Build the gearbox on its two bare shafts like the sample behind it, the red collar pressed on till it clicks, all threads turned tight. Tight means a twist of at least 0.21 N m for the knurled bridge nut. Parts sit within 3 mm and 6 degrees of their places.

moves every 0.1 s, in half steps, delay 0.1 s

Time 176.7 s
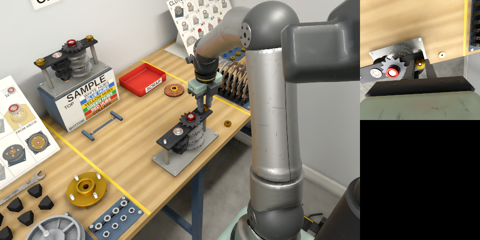C544 R516671444500600500579500561026e537562372

hold
R499500498500498500500
hold
R501500502500492500500
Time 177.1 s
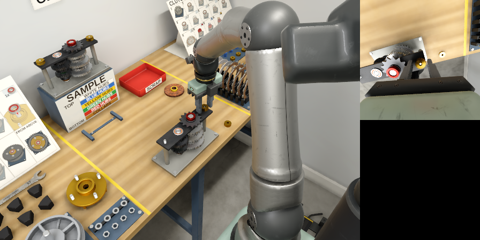C544 R516671444500600500579500561038e537561372

R501500502500456500500
R500502500500418500500
R500500500500402500500e521502506
R500500500499398498500
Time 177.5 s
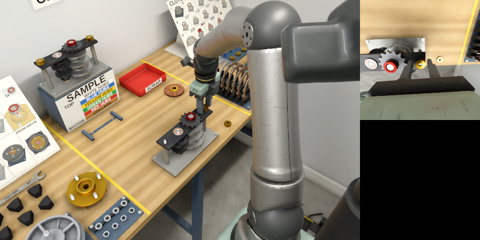C544 R516671444500600500547500588038e540562373

R500500500500398500500
R498500501500400500500
R502500499500400500500
R500500500500398500500e523502508
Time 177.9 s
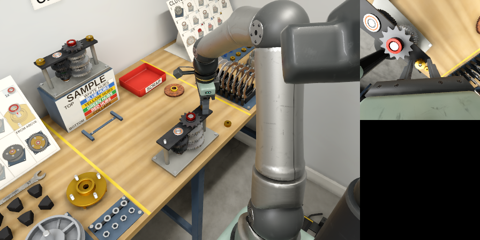C544 R516671444500600501471500596038e543562374

R500502500500398500500
R500502500500400500500
R500500500500400500500
R502498499499398498500
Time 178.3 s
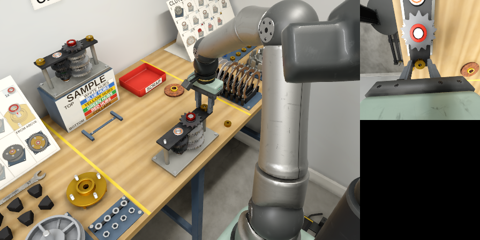C544 R516672444500600501412500547038e548563376

R500500500499398498500e526506509
R498500501500400500500
R500500500498400501500
R500500500500400500500
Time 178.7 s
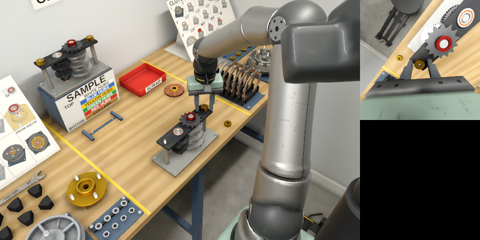C544 R516671444500600500404500471038e553564378

R500500500500400500500e530510510
R502500499500398500500
R500500500500398500500
R498502499500400500500
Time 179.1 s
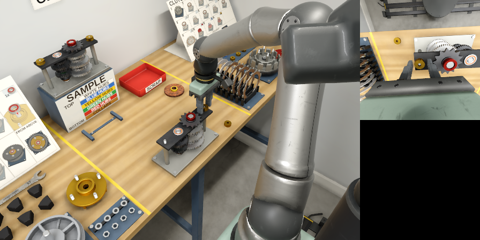C544 R516671444500600500453500412038e560566380

R500500500500400500500e536516516
R502500499500398500500
R501500502500398500500
R498500501500400500500
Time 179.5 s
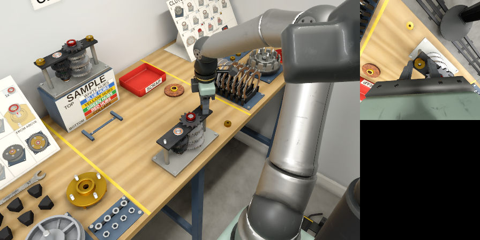C544 R516671444500600500529500404038e567570383

R500500500500400500500e539524520
R502500499500398500500
R500502500500398500500
R498502501500400500500
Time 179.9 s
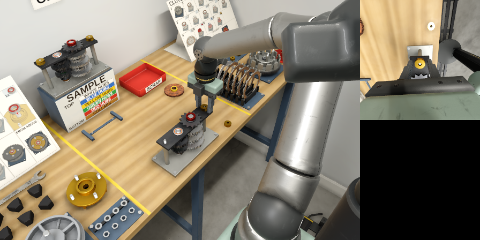C544 R516671444500600500588500453038e576575388

R500500500500400500500e538536522
R500500500500400500500
R500500500500400500500
R500500500500402500500
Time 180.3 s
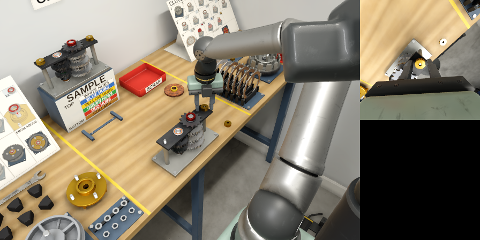C544 R516671444500600500596500528038e584583392

R500500500500420500500e528536517
R500500500500442500500
R500500500500470500500
R500500500500492500500
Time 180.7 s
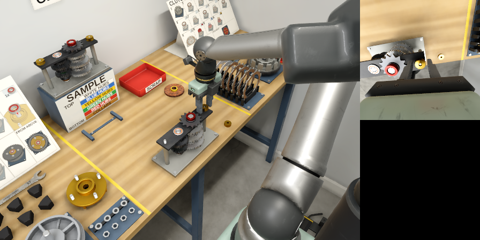C544 R516671444500600500568500574038e588589395

hold
R500502500500500500478
hold
hold
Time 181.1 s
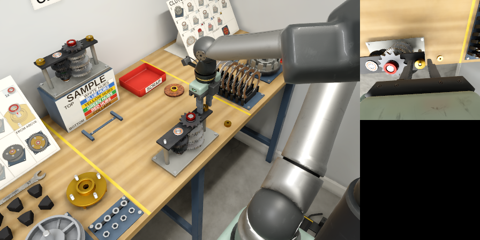C544 R516671444500600500566500575027e588589395

hold
R499500498500508500500
R499500498500546500500
R499500498500584500500
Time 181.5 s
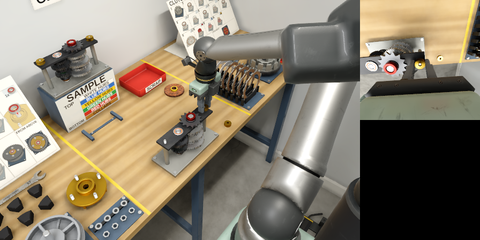C544 R516671444500600500572500570026e587587394

R499500498500600500500
R499500498500606500500e467464481
R499500498500606500500
R499500498500604500500
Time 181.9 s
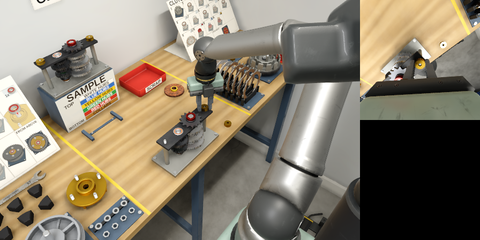C544 R516672444500600500600500500026e579579389

R499500498500606500500
R499500498500606500500
R499500498500604500500
R499500498500604500500e464478484
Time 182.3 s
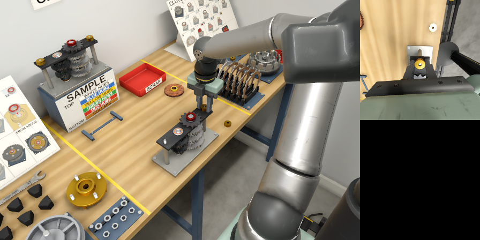C544 R516672444500600500569500428026e570571385

R499500498500606500500
R499500498500606500500
R499500498500604500500
R499500498500604500500e469486486
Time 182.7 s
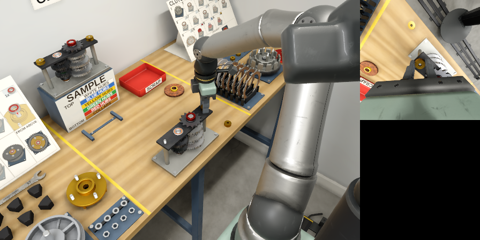C544 R516672444500600500495500400026e562567381

R499500498500606500500
R499500498500606500500
R499500498500604500500
R499500498500604500500e474492491
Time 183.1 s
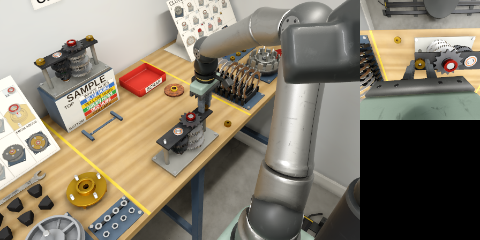C544 R516672444500600500424500435026e555565378

R499500498500604500500
R499500498500604500500
R499500498500604500500
R499500498500604500500
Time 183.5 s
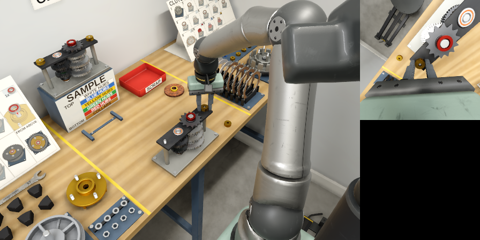C544 R516672444500600500400500510026e549563376

R499500498500604500500e482496495
R499500498500604500500
R499500498500604500500
R499500498500604500500
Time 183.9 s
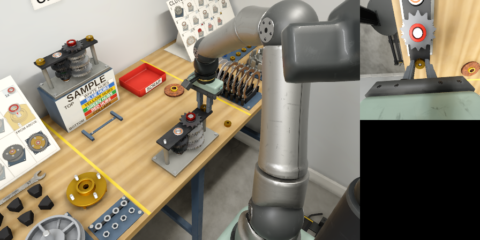C544 R516672444500600500438500578026e545562375

R499500498500604500500
R499500498500606500500e484500496
R499500498500606500500
R499500498500604500500
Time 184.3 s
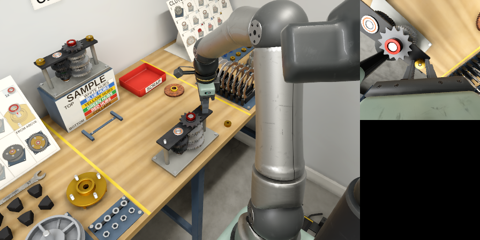C544 R516672444500600500514500599026e541562374

R499500498500604500500
R499500498500596500500
R499500498500560500500
hold
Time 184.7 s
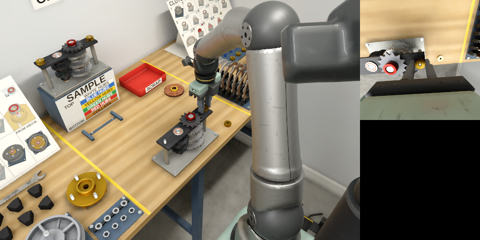C544 R516672444500600500577500564026e537562372

hold
hold
R499500498500500500512
hold
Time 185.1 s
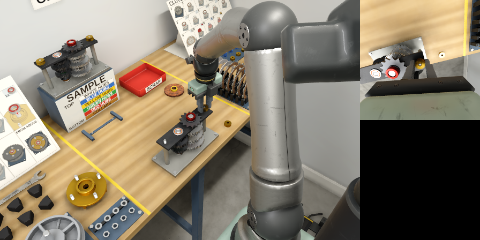C544 R516672444500600500580500560029e537562372

hold
R498500501500498500500
R499500502500474500500
R500500500500434500500e517502507
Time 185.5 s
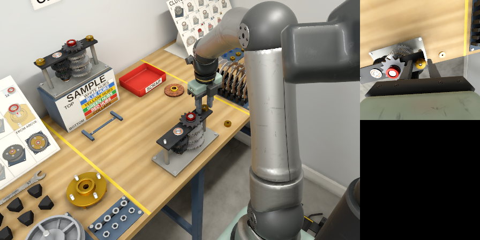C544 R516672444500600500574500567038e537562373

R502500499500408500500
R502500499500400500500
R498502501500400500500
R500502500500398500500
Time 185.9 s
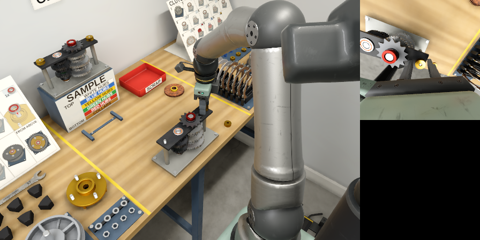C544 R516672444500600501510499600038e541562374

R500500500500398500500e523502508
R500500500500400500500
R502500501500400500500
R500500500499398498500
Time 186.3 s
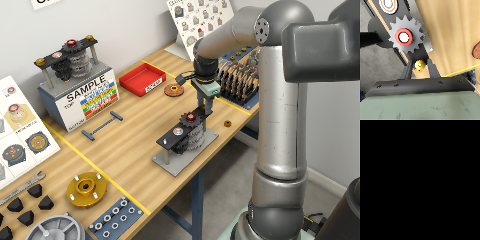C544 R516672444500600501437499577038e545562375

R500500500499398498500
R500500500498400501500e526506509
R500500500498400501500
R500500500500398500500
